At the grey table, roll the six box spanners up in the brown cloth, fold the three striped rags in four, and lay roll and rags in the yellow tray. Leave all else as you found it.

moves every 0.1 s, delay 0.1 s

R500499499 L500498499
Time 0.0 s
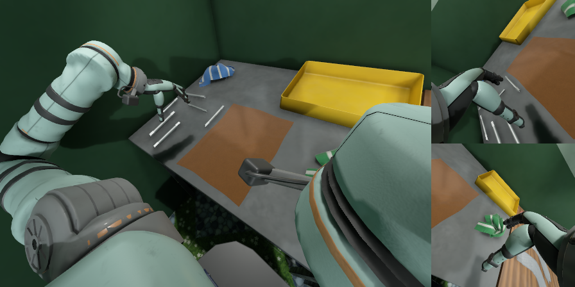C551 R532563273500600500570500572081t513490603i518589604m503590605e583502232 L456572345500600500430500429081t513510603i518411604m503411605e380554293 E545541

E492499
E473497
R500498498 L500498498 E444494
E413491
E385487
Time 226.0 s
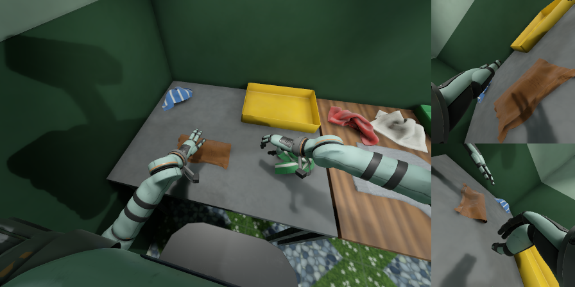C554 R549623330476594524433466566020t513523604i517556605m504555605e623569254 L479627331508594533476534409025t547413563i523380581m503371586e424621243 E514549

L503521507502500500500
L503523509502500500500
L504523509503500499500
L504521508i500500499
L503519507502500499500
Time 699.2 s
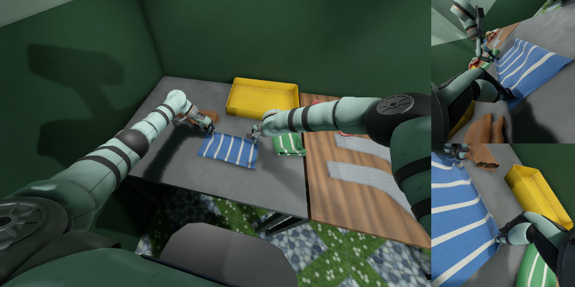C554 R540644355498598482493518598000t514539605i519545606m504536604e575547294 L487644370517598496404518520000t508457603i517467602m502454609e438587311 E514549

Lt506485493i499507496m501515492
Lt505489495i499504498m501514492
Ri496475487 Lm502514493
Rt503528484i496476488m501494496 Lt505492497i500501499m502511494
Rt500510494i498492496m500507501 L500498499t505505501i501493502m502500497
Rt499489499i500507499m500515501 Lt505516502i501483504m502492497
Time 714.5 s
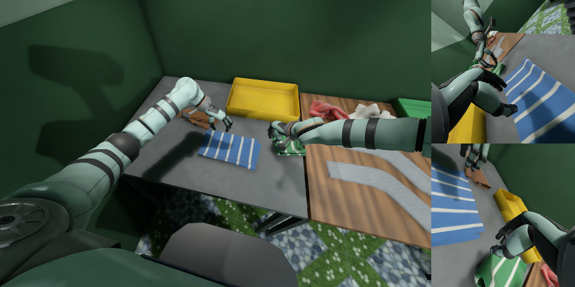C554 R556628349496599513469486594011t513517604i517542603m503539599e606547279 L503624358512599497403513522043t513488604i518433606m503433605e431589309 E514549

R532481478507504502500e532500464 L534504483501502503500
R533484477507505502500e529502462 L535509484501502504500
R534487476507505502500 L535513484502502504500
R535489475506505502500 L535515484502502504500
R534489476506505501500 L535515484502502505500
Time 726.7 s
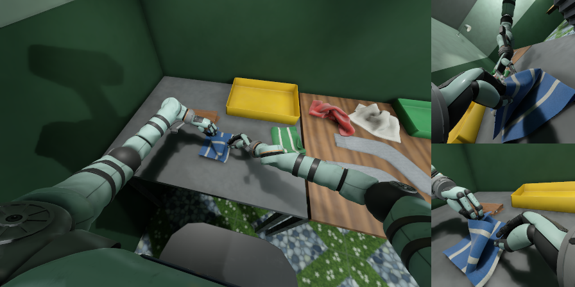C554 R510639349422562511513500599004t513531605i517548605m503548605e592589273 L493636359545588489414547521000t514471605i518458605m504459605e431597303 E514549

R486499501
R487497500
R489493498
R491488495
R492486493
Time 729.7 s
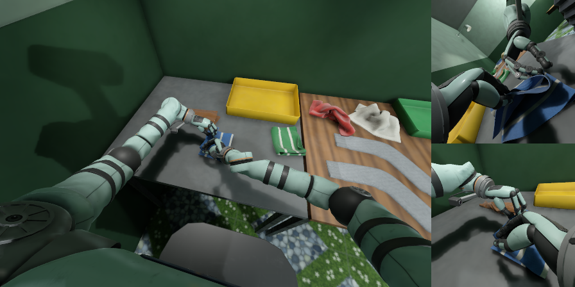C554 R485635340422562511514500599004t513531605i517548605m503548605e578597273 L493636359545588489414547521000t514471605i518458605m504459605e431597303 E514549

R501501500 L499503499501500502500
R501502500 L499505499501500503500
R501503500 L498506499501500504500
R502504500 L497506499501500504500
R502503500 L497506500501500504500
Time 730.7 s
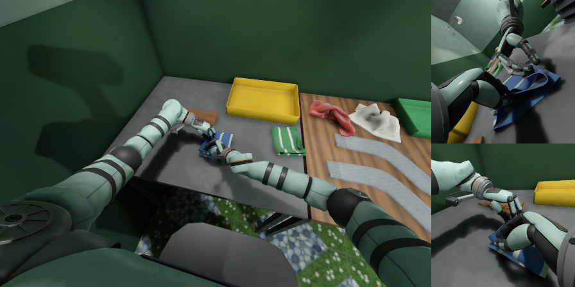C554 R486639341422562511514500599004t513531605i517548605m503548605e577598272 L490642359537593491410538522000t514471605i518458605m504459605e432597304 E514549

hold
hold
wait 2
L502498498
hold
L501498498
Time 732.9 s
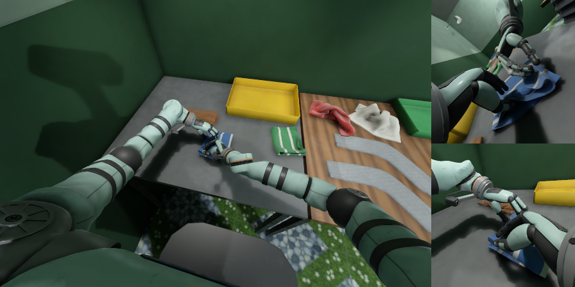C554 R486639341422562511514500599004t513531605i517548605m503548605e577598272 L491642359537593491410538522022t513478604i518443605m504443605e432597304 E514549

L499498499
L498498499
L496496500
L493495500
L491495501
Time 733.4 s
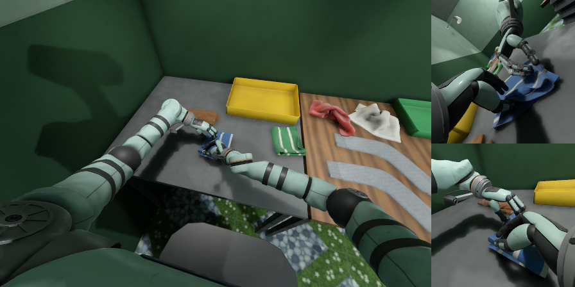C554 R486639341422562511514500599004t513531605i517548605m503548605e577598272 L488641360537593491410538522022t513478604i518443605m504443605e431596304 E514549

L491495501
L491494501
L491493501
L490489500500499500500
L489484499500498499500
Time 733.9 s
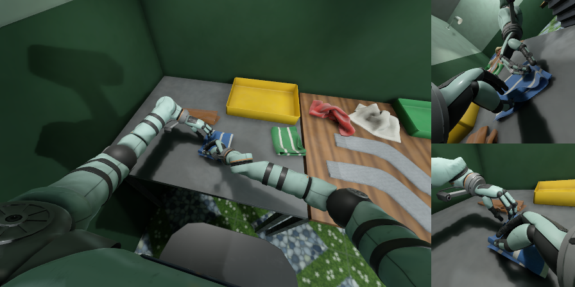C554 R486639341422562511514500599004t513531605i517548605m503548605e577598272 L483638361537593491410538522022t513478604i518443605m504443605e427595304 E514549

L488480498499496498500
L487477497499495498500
L489478496500496498500
L493482497500497499500
L496489498
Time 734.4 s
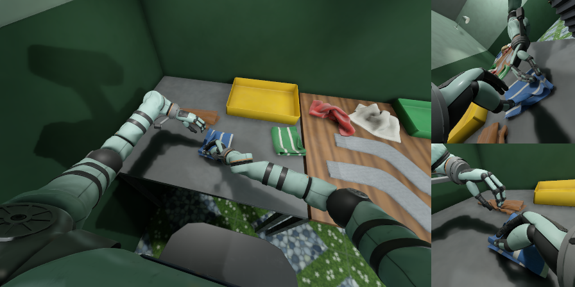C554 R486639341422562511514500599004t513531605i517548605m503548605e577598272 L477628360540592494410540515022t513478604i518443605m504443605e418595300 E514549

L499494499
hold
hold
hold
R504495501 L494494498500497499500
R508493503 L486490497500494499500
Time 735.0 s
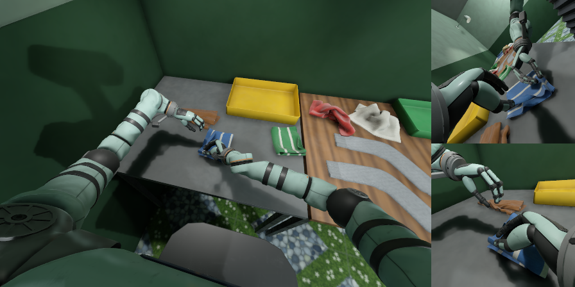C554 R486639341422562511514500599004t513531605i517548605m503548605e577598272 L476627360540591493410540514022t513478604i518443605m504443605e417595300 E514549

R511490506 L479485496500491499500
R514489510e509485510 L474482496500488499500
R516493514e508483511 L474482494500488499500
R518496519 L477484493500488498500
R519499522 L481486492500488498500
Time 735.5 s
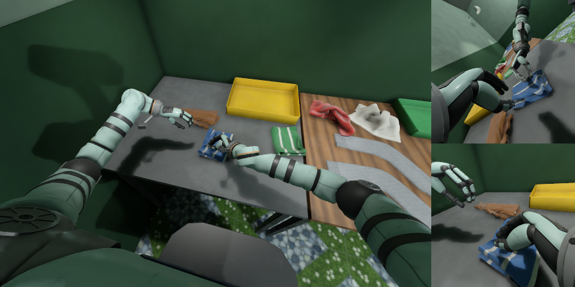C554 R492636346422562511514500599004t513531605i517548605m503548605e581592276 L465619359542591501409542498022t513478604i518443605m504443605e404595291 E514549

R519501524 L483487491500489498500
R518502523 L483487491500489498500
R516503521 L484487491500489499500
R510505515 L488490492500491499500e486497484
R503507509 L492492493500493499500
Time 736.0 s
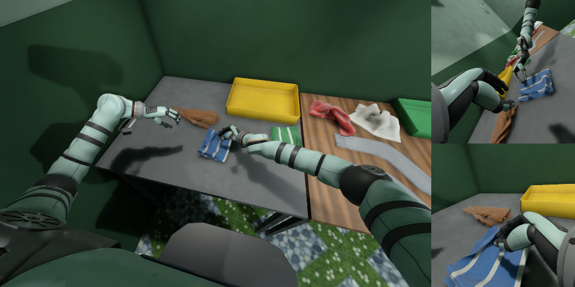C554 R501637359422562511513500599004t513531605i517548605m503548605e580585282 L454612355543589511413545478022t513478604i518443605m504443605e394596279 E514549

R499508506 L495493494500494500500
R496508503 L497493494500495500500
R494506502 L499494495500496500500
R491503502 L500496496500497500500
R490500503 L500497497500498500500
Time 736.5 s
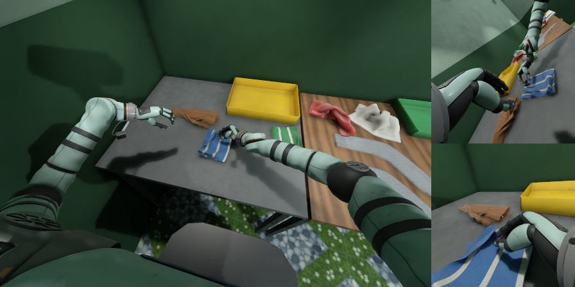C554 R500642363422562511513500599004t513531605i517548605m503548605e574585283 L451609352542589516417545468022t513478604i518443605m504443605e389595273 E514549

R489499503 L500498498500498500500
R488498502 L500498498501498500500
R488498502
R489498502 L501498498500498500500
R489498502 L501498498
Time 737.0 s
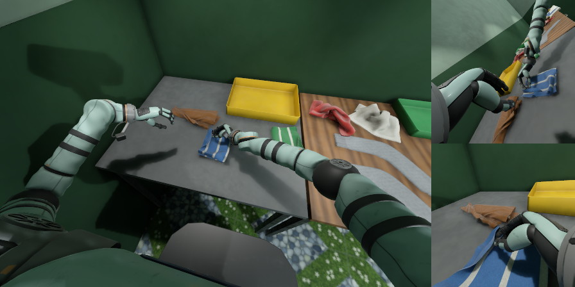C554 R494643365422562511513500599004t513531605i517548605m503548605e566585285 L451609352542589518418545465022t513478604i518443605m504443605e389595271 E514549

R488499502 L501497498500498500500
R488498502 L501498497500498500500
R489496502 L500498497500498500500
R490495500 L500497498500498500500
R492488497 L501497498500498500500
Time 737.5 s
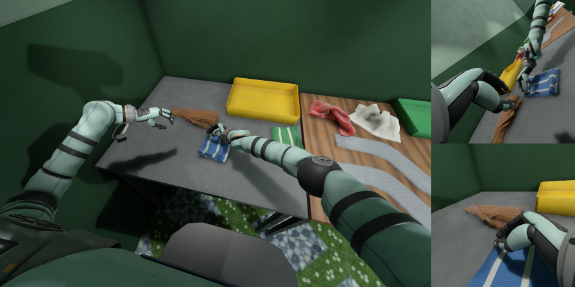C554 R487643368422562511513500599004t513531605i517548605m503548605e556583286 L451609351541589519420545462022t513478604i518443605m504443605e388595269 E514549

R495481495 L501497497500497500500
R499476492 L501497497500496500500
R504475489501500498500e525491504 L501497497500497500500
R514477486502499495500e532488503 L501497497501497500500
R524479482504497492500 L501497497501496500500
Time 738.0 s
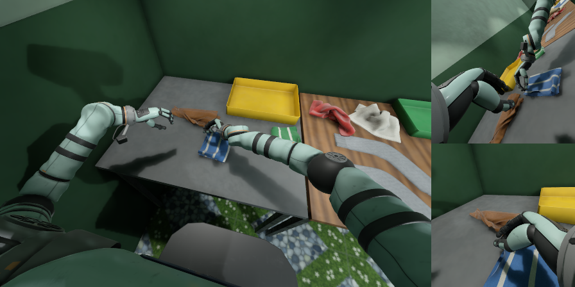C554 R486632364424564512514498599004t513531605i517548605m503548605e568579287 L451608350540589522422545457022t513478604i518443605m504443605e387595267 E514549

R531481480505497490500 L502497497500496500500
R534483479505497489500 L502497498500497499500
R535483479504496489500 L502497498501497499500
R535483479504496489500e536477494 L502497498501496500500
R534484479505497489500e533476492 L501497498500496500500
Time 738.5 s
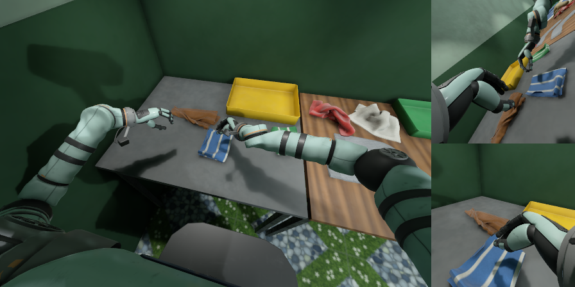C554 R502624355436575514508488599004t513531605i517548605m503548605e587574285 L451607350539588525425547452022t513478604i518443605m504443605e387596265 E514549

R533484480505497489500e530477491 L501497498500497500500
R527487483503497491500 L502498498500498500500
R520491488502498493500 L502498498500498500500
R511494494
hold
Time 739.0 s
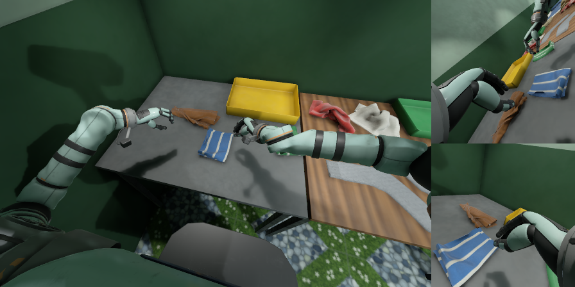C554 R518617346449584518501479598004t513531605i517548605m503548605e602563280 L452607350538588527428547448022t513478604i518443605m504443605e386596264 E514549

L500499499
hold
R501499498t500497500i500502500m500503500
R505497495501500498500t500492500i500508500m500508500
R511494492502500497500t500487500i500513500m500513500
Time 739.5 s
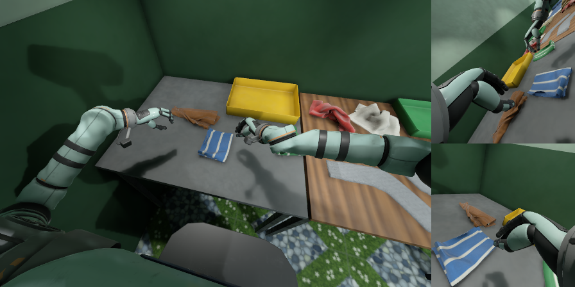C554 R519616346450585518500479598005t513531605i517548605m503548605e603563280 L452607350538588527428547448022t513478604i518443605m504443605e386596264 E514549

R519491488502501495500t500487500i500513500m500513500
R525488484503502493500
R530486481504503492500e521484484
R533485478504503491500
R534485477504503490500
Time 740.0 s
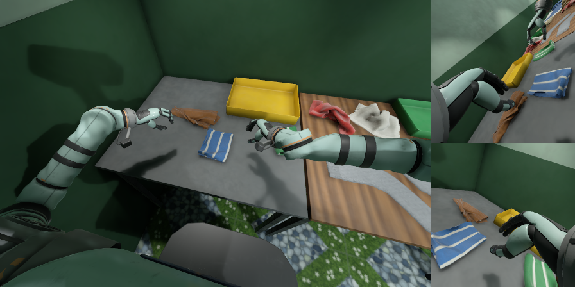C554 R530612339460588524501474597034t513516605i517563605m503563605e611557274 L452607350538588527428547448022t513478604i518443605m504443605e386596264 E514549

R535485478504503490500
R535486478504503490500e520482476
R535488478504502490500e519482474
R536488478504502491500e518483471
R536490478503503492500
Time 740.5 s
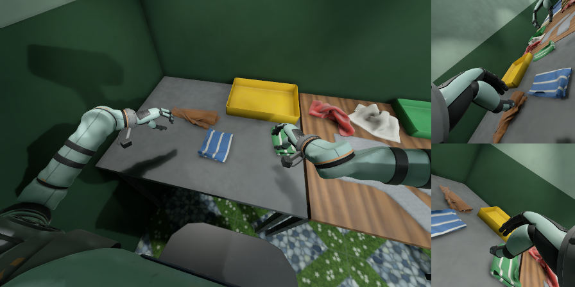C554 R550605328478592533500466594035t512516605i517563605m503563605e623549260 L452607350538588527428547448022t513478604i518443605m504443605e386596264 E514549

R536491478503503492500
R536492479503502492500
R534493480503502493500
R529494483503502494500
R521495488502502495500
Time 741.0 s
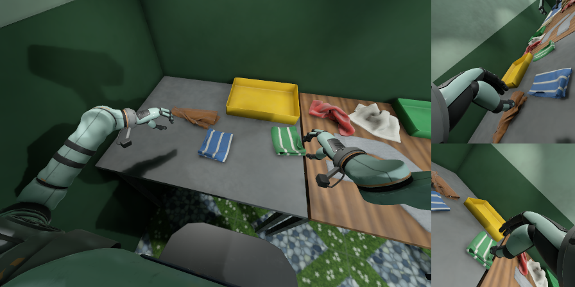C554 R572600316495591541499459591035t512516605i517563605m503563605e632540237 L452607350538588527428547448022t513478604i518443605m504443605e386596264 E514549

R513496492501501497500
R506498495
R502499498500500499500
hold
hold
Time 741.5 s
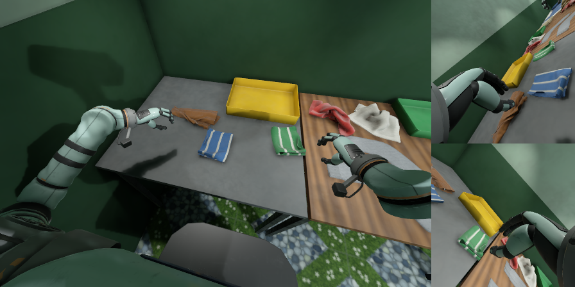C554 R577599313499591542498458591035t512516605i517563605m503563605e633539233 L452607350538588527428547448022t513478604i518443605m504443605e386596264 E514549

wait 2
B500499500
B500496500
B500492500
B500487500
B499482500
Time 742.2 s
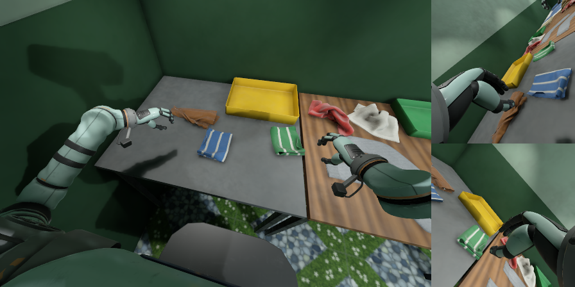C554 R579599313500591542498458591035t512516605i517563605m503563605e636539233 L453607349538588527429547448022t513478604i518443605m504443605e389596264 E514549

B499478500
B500475500
B500471499
B499466499
B499462500
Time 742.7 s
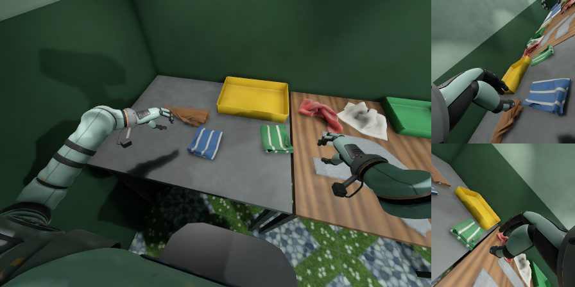C554 R582605313500591542499458591035t512516605i517563605m503563605e639545232 L457613351538588527428547449022t513478604i518443605m504443605e393603265 E514549

B500459500
B500455500
B499451500
B499449499
B499446499
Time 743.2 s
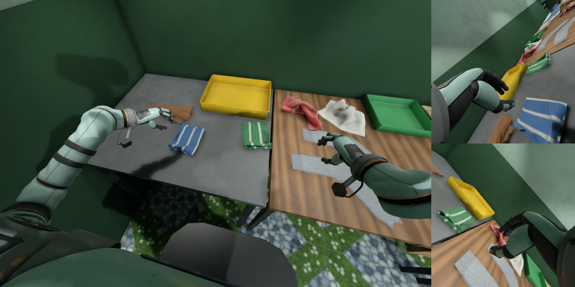C554 R583601313500591542499458591035t512516605i517563605m503563605e638541232 L457609350538588527428547449022t513478604i518443605m504443605e391598265 E514549

B499442500
B499440500
B499438499
R501499499 B499436499
B499433499
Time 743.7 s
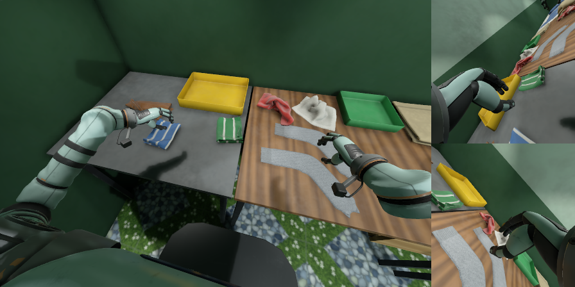C554 R581598311499591542498458591035t512516605i517563605m503563605e638538231 L456606347538588527429547448022t513478604i518443605m504443605e391595262 E514549

B499431500
B499430500
B499429499
B499428499
B499428499
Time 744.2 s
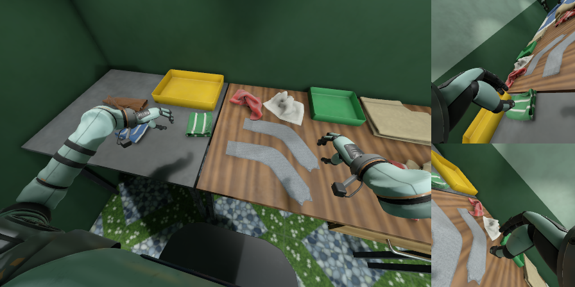C555 R582600310499591542497458591035t512516605i517563605m503563605e639540231 L457608346538588527429547448022t513478604i518443605m504443605e392598260 E514549

B499427499
B499427500
B499427500
B499427499
B499427499
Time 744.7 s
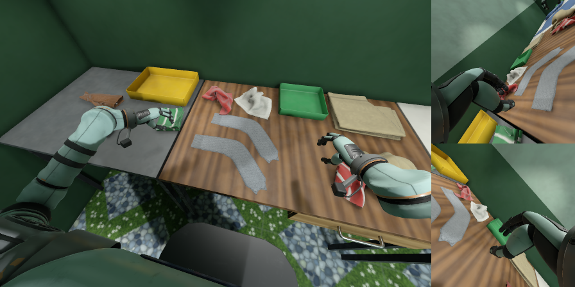C554 R581600313500591542499458591035t512516605i517563605m503563605e636539232 L456607350538588527428547449022t513478604i518443605m504443605e389597265 E514549

B499428500
B499430500
B499432499
B499433499
B499435499
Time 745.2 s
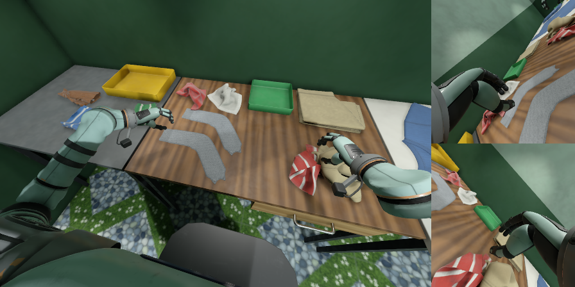C554 R578600311500591542499458591035t512516605i517563605m503563605e632540230 L453608349538588527428547449022t513478604i518443605m504443605e386597265 E514549

B499437500
B499439500
B499441499
B499445499
B499448500
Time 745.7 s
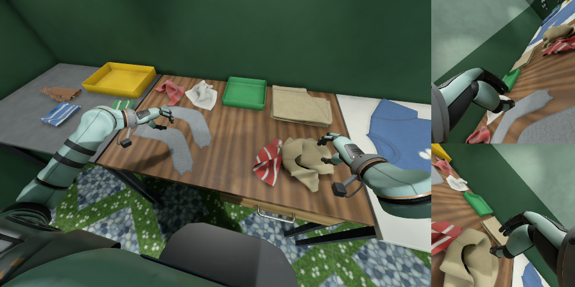C555 R580600311499591542498458591035t512516605i517563605m503563605e635539231 L454607347538588527428547448022t513478604i518443605m504443605e389597262 E514549

B499451500
B499454500
B499458499
B499461499
B500465500
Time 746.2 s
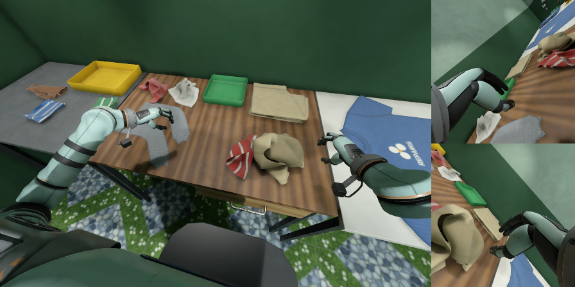C554 R579599312499591542498458591035t512516605i517563605m503563605e634539232 L453607349538588527428547448022t513478604i518443605m504443605e387596263 E514549

B500469500
B500473500
B500477500
B499481500
B499486500
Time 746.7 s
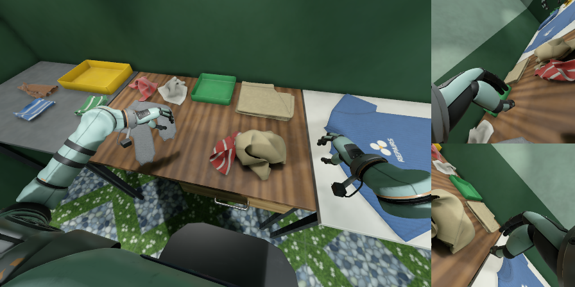C555 R580602311499591542498458591035t512516605i517563605m503563605e635541231 L454609348538589527428547448022t513478604i518443605m504443605e388599263 E514549

B500490500
B500495500
hold
hold
hold
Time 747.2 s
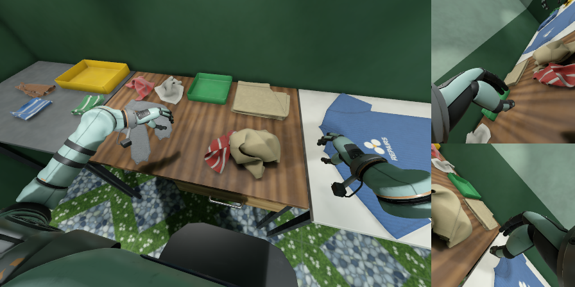C555 R578596310500591542499458591035t512516605i517563605m503563605e632535230 L453603348538589527428547449022t513478604i518443605m504443605e385593264 E514549

hold
hold
R496499499i500499500m500499500
R488500501499499500500
R478500502t500501500
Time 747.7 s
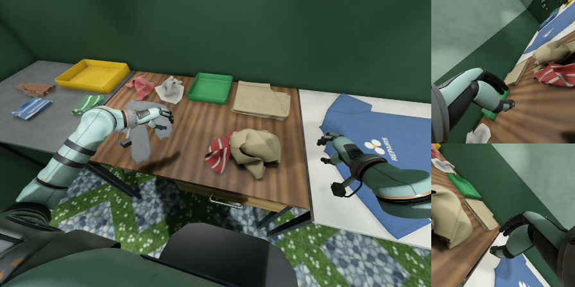C555 R576596310500591542499458591035t512516605i517563605m503563605e632536232 L453603348538588527428547449022t513478604i518443605m504443605e386593264 E514549

R470500503498499500500
R465501504497498500500
R462502504497498500500e485513541
R460501504498498500500e481512543
R460501504498498500500e478513541
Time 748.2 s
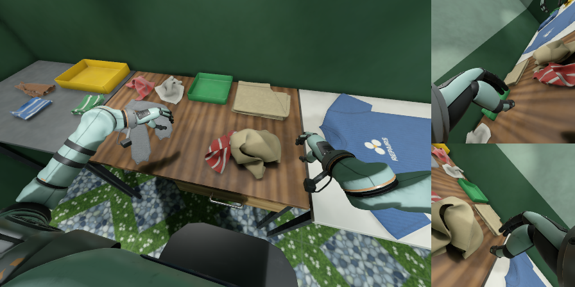C555 R560597312499593538497462592033t513517605i517562605m503562605e628542247 L453603348538588527428547449022t513478604i518443605m504443605e386593264 E514549

R460504504497498500500e476514539
R461506503496497500500e473514536
R462510502495497500500e472514532
R464513502495497500500e470513529
R465515501494497499500
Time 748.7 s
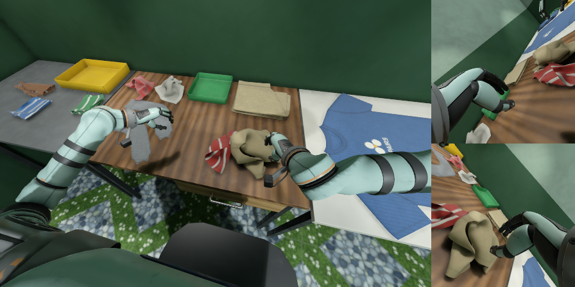C554 R537604316497595531492469595033t513517605i517562605m503562605e613553270 L452607349538588527428547449022t513478604i518443605m504443605e386596264 E514549

R465517500494496499500
R464517500494496500500
R465517501494497500500
R468519501493497500500e469510515
R471522501493497499500e471509512
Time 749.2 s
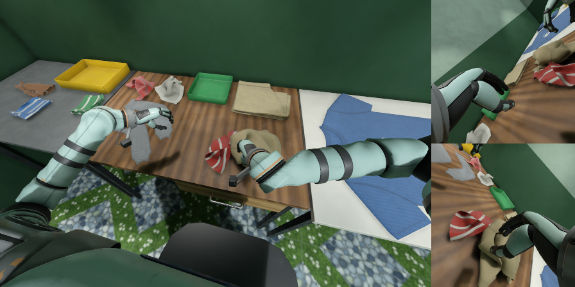C554 R517615317498598519485480597033t513517605i517562605m503562605e595562283 L452607349538588527428547449022t513478604i518443605m504443605e386596264 E514549

R475526503494497499500e474513508
R479529503494497500500e478516505
R484529503494498500500e482515503
R488526503495498499500
R492519502497498500500
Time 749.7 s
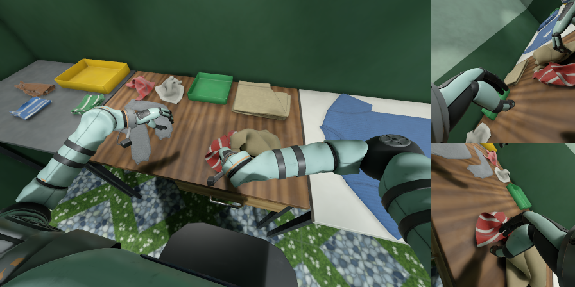C554 R504631318499600506480494598033t513517605i517562605m503562605e581569287 L452607349538588527428547449022t513478604i518443605m504443605e386596264 E514549

R495512501498499500500
R498505500
hold
hold
R501504499
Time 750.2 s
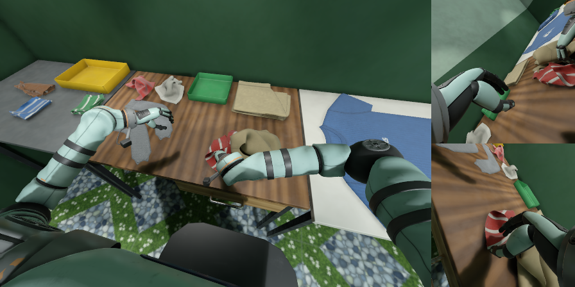C554 R501637319500600502478498598033t513517605i517562605m503562605e578572287 L452607349538588527428547449022t513478604i518443605m504443605e386596264 E514549

R500509499
R499513499
R498515499
R499513499
R500509499
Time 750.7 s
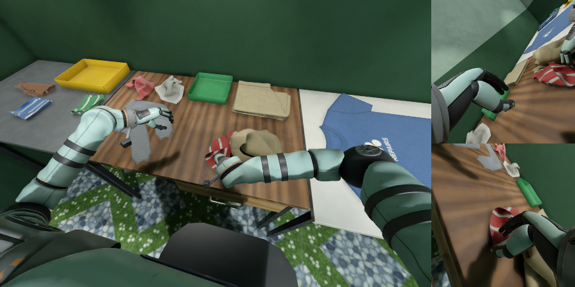C554 R500643320500600502479498598033t513517605i517562605m503562605e576576286 L452607349538588527428547449022t513478604i518443605m504443605e386596264 E514549

R501506499
R501504499e498500500
hold
hold
Rt500499500
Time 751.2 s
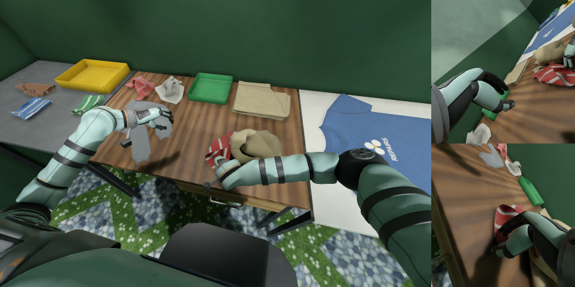C554 R500647320499600502478498598033t512517604i517562605m503562605e575578286 L452607349538588527428547449022t513478604i518443605m504443605e386596264 E514549

hold
Rt501502500i500497500m500497500
Rt500504500i500495500m500495500
R501501498i500495500m500495500
Rt500505500i500495500m500495500
Ri500495500m500495500
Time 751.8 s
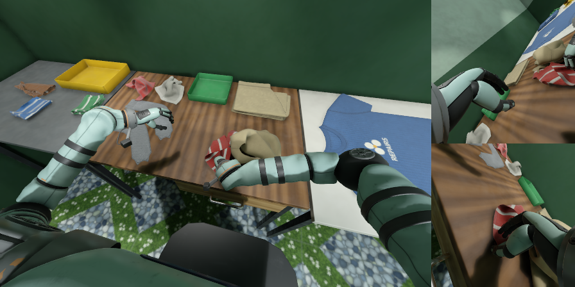C554 R500647320499600502478498598027t512518604i517558605m503558605e575578286 L452607349538588527428547449022t513478604i518443605m504443605e386596264 E514549

Rt501505500i500494500m500495500
Rt501505500i500494500m500495500
Rt501506500i500494500m500495500
Rt501506500i500494500m500495500
Rt501507500i500494500m500495500
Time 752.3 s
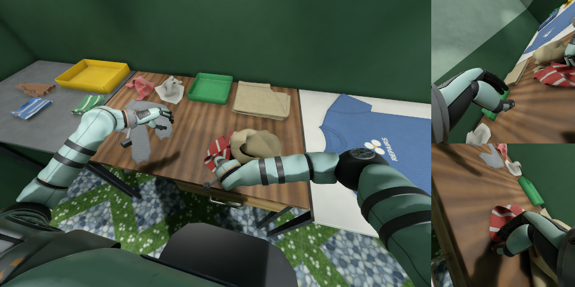C554 R500647320499600502478498598016t512521605i517549606m503550606e575578286 L452607349538588527428547449022t513478604i518443605m504443605e386596264 E514549

Rt500507500i500493500m500494500
Rt500508499i500493499m500494499
Rt500509499i500492498m500494499
Rt500509499m500494500
Rm500495500
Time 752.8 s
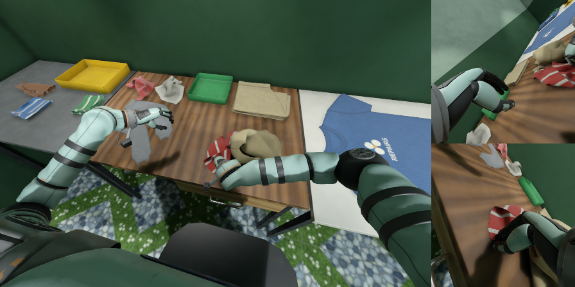C554 R500647319499600502478498598001t512527605i518540605m503542605e575578286 L452607349538588527428547449022t513478604i518443605m504443605e386596264 E514549

Rt501508499m500496500
Rt501508499
Rt501505499i500499500
Rt502517494i499491496m501494497
Rt504530486i497482491m501490494
Rt505538479i496478487m502487492
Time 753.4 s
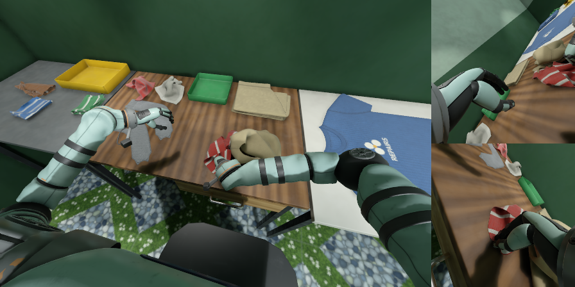C554 R500647320499600502478498598000t512529606i518539604m503539606e575578286 L452607349538588527428547449022t513478604i518443605m504443605e386596264 E514549

hold
R502501499i497484490
R502501498
hold
R502501498
